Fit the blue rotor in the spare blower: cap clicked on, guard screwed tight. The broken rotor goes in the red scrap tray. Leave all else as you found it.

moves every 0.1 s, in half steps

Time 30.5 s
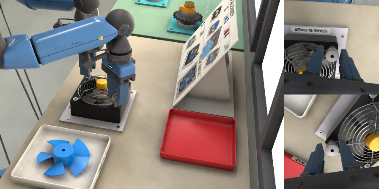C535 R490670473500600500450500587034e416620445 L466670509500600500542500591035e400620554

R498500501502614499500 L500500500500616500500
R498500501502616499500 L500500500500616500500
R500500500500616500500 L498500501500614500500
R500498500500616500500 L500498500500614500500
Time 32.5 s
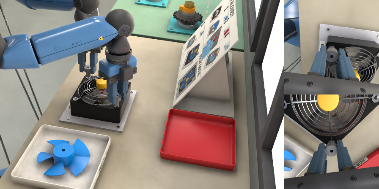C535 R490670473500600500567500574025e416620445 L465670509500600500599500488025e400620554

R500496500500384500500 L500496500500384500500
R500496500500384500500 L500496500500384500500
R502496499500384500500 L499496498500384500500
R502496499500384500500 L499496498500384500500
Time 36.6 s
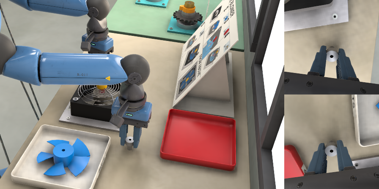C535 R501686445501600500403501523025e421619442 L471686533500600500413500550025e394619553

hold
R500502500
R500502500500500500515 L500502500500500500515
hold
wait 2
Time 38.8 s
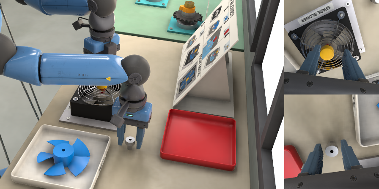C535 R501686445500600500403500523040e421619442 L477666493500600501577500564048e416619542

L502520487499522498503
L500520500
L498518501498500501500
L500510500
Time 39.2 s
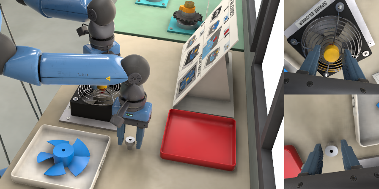C535 R501686446500600500403500523040e421619442 L478670491500600500583500556048e416619542

hold
hold
hold
hold
hold
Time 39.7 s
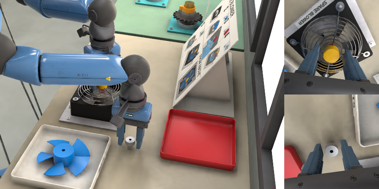C535 R501686446500600500403500523040e421619442 L478670491500600500583500556051e416619542

L498500501500500500460
L500500500500500500460
L500498500500500500460
hold
L500500500500500500460
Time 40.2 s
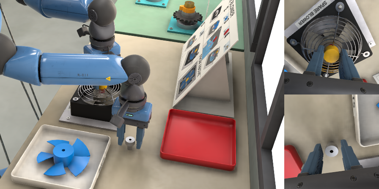C535 R501686446500600500403500523040e421619442 L478670491500600500583500556031e416619542

L500500500500500500466
hold
hold
L500492500
L500478500
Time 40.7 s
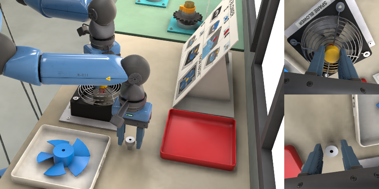C535 R501686446500600500403500523040e421619442 L478669491500600500583500556030e416619542

L506468515
L521468548
L539478584
L550492610
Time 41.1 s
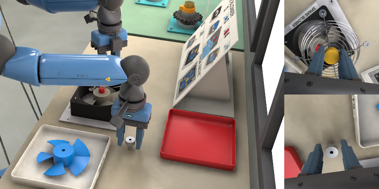C535 R501686445500600500403500523040e421619442 L483663503499600498582502557031e416619543

L555500623
L557500626
L553514615
L546542598503500498500
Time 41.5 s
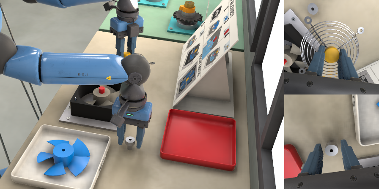C535 R501686446500600500403500523040e421619442 L495666529500600499583501556030e418619547

L532568571
L518582538
L507572517
L503544505
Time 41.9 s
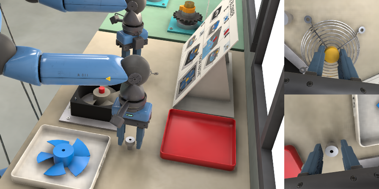C535 R501686445500600500403500523040e421619442 L499682537500600500583500556030e419619548

L500522500
L499516498
L497514499
hold
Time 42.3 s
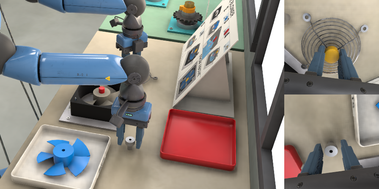C535 R500686446501600500403501523040e421619442 L499683537501600500583499556030e420619548

hold
L498498501
L499486503
L503482510500506500500
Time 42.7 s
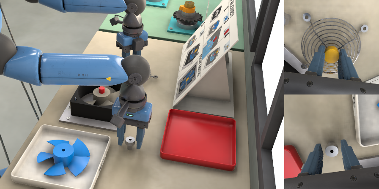C535 R501686446500600500403500523040e421619442 L499682537500600500583500555030e419619548

L503490521500510500500
L504500528500512500500
L505508525500512500500
L505514516
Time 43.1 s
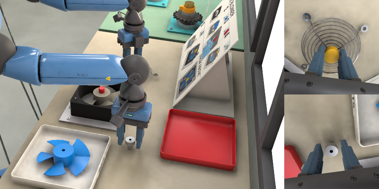C535 R501686446500600500403501523040e421619442 L500682543500600500588500548030e420619548

L503518505500502500500
L500510500
L499504498
hold
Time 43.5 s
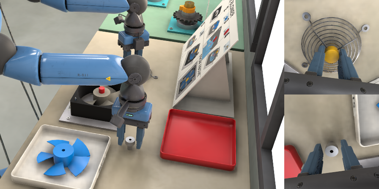C535 R501686445500600500403500523040e421619442 L500684543500600500588500547030e420619548

hold
L500500500500500500516
hold
hold
hold
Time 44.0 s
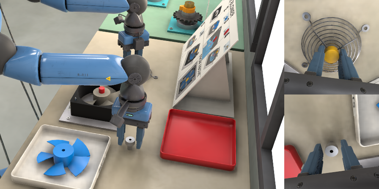C535 R501686446500600500403500523040e421619442 L500684543500600500588500547039e420619548

hold
L500500500
L500490500
L500470500
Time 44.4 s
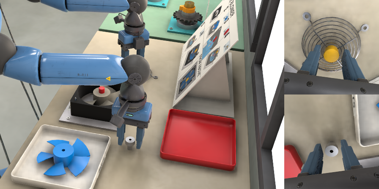C535 R501686446500600500403500523040e421619442 L500683543500600500588500547046e420619548

L498448497
L495428491
L486424471500498500497
L472434440
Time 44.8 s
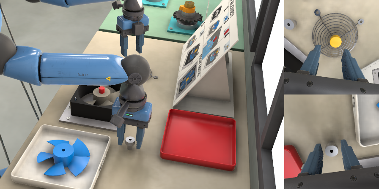C535 R501686446500600500403500523040e421619442 L498667538501600500588499548044e419619548

L461454414
L454480397498498501500
L453496391498498501496
L453500391
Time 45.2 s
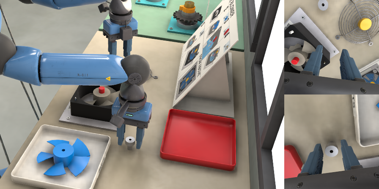C535 R501686445500600500403500523040e421619442 L488663515501600501587499549039e416620546

L451504392499498503500
L451508392
L457522407498498501497
L471544434
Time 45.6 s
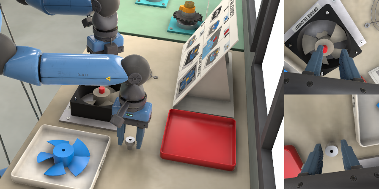C535 R501686445500600500403500523040e421619442 L479667494500600501586499550036e416619542

L482550462
L492538486
L499524498
L500518500
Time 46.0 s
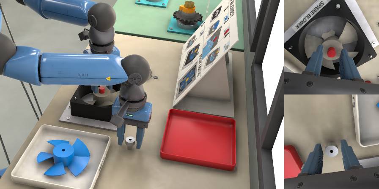C535 R501686446500600500403500523040e421619442 L478674491500600500586500550036e416619542

L500512500
hold
hold
hold
L498500501500500500464
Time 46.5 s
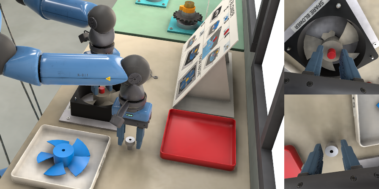C535 R501686445500600500403500523040e421619442 L478675491500600500586500550036e416619542

hold
L500500500
hold
hold
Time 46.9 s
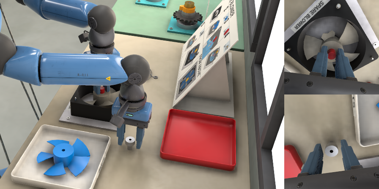C535 R501686446500600500403500523040e421619442 L478676491500600500586500550017e416619542

hold
hold
hold
R500488500 L500492500
R500470500 L500478500
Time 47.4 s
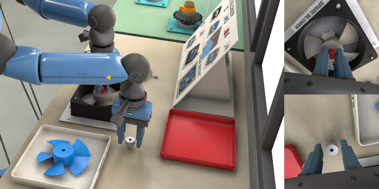C535 R501685446500600500403500523040e421619442 L478675491500600500586500551017e416619542

R497450502500504500505 L499458510
R495430507500510500500 L501446530
R487422526500514500510 L502452559
R475426552501516502500 L503472589
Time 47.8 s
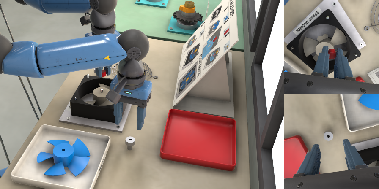C535 R499671448501600500404501529050e419619442 L478665498500600500586500550017e414620544

R461444576501518502504 L503490609
R453474594500518500500 L503498616
R450494601500516500505 L503500616
R448502602501516502500 L503500612
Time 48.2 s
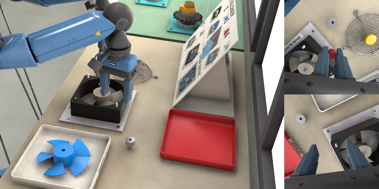C535 R490663467501600499409501542059e414620444 L479663523500600499586501550017e405620550

R448508602501516502505 L504500595
R449522599501516502500 L504502567
R458540580501516502504 L503502540
R477558548503516501500 L500500516
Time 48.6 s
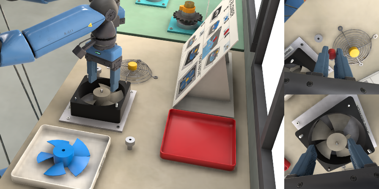C535 R479670489501600499416501554068e413620445 L479663539500600500586500551017e401620550

R490558522503514501500 L499500503
R495542507
R498526501
R497518499
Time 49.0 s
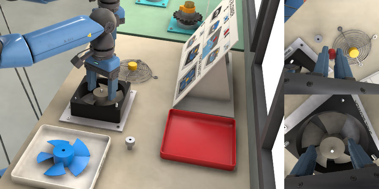C535 R478678491500600500418500558068e412620445 L479663539500600500586500550017e401620550

R498512501
hold
hold
hold
R502500499500500500460
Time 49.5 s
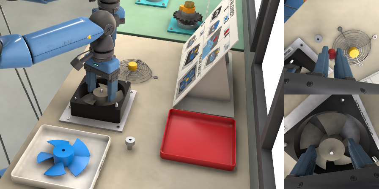C535 R478679491500600500418500558068e412620445 L479664539500600500586500550017e401620550

R500500500500500500460
R500500500500500500460
hold
R500500500500500500460
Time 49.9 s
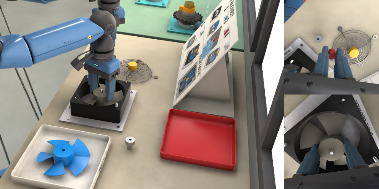C535 R478679491500600500418500558051e412620445 L479663539500600500586500550017e401620550

R500498500500500500490
R500496500500500500490
R500482500500500500490
R500466500
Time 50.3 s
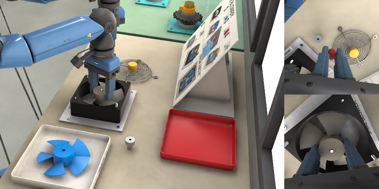C535 R478677491500600500418500558051e412620445 L479664539500600500586500550017e401620550

R500458500
R499458498
R500458500
R505460497
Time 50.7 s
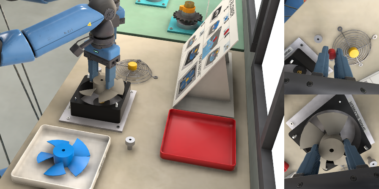C535 R478667491500600500418500558051e413620445 L479664539500600500586500550017e401620550

R530468485500506500500
R559478470500510500500
R583488459500512500500
R596496451499514498500
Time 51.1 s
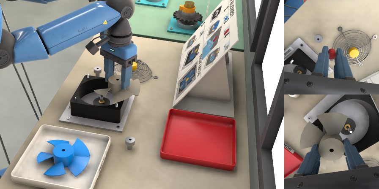C535 R490663485500600500422500563051e420619448 L479663539500600500586500550017e401620550

R603498447499514498500
R603498447499512498500
R602498448499512498500
R601498451499514498500
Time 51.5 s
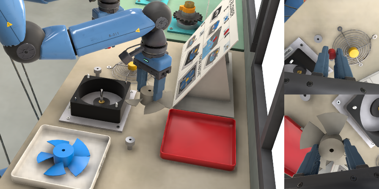C535 R515663472500600500430500571051e436615450 L479663539500600500586500550017e401620550

R603498450500514500500
R602498448499512498500
R600498449499512498500
R593498453499512498500
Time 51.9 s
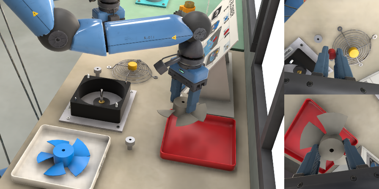C535 R538663460499600500437500578051e456605449 L479664539500600500586500550017e401620550

R574498464499512498500
R549498476499512498500
R522496490501508497500
R506496499
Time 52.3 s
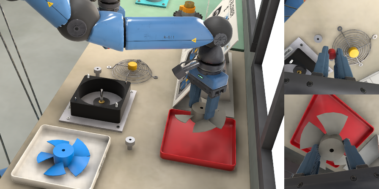C535 R547663456500600500443500582051e467597448 L479664539500600500586500550017e401620550

hold
hold
R498500501
R498504501
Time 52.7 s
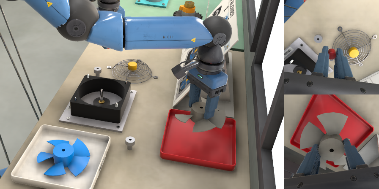C535 R547663456501600500443500582051e467597448 L479664539500600500586500550017e401620550

R500506500e503506501 Le502508499
R500506500e503508501 L500500500
hold
hold
hold
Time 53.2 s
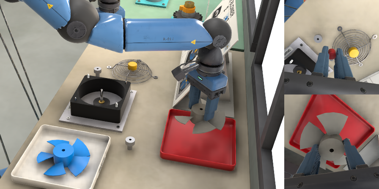C535 R547665456501600500443500582051e467598448 L479664539500600500586500550017e401621550

R497522499
R497544499498500501500
R500550500
R503548501500500500500
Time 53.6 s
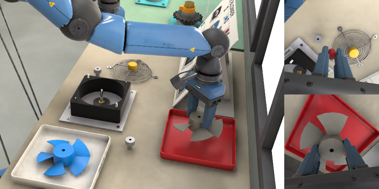C535 R547673456500600499443500582051e469597448 L479664539500600500586500550017e401621550

R502550499
R499548498
R500532500
R498516501
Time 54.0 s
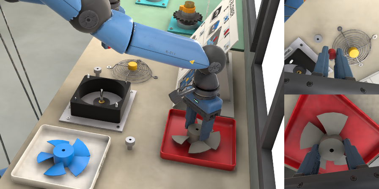C535 R547682456500600500443500582051e474592449 L479664539500600500586500550017e401621550

R498506501
hold
hold
hold
R500502500500500500513
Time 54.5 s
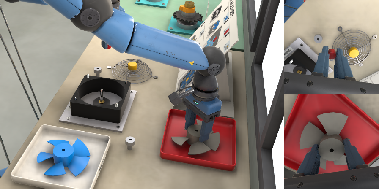C535 R547683456500600500443500582051e474591449 L479664539500600500586500550017e401621550

hold
hold
hold
hold
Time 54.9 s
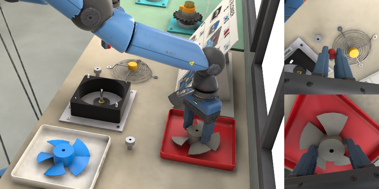C535 R547684456500600500443500582064e475591449 L479664539500600500586500550017e401621550

hold
R500488500
R500470500
R496450498500502500500
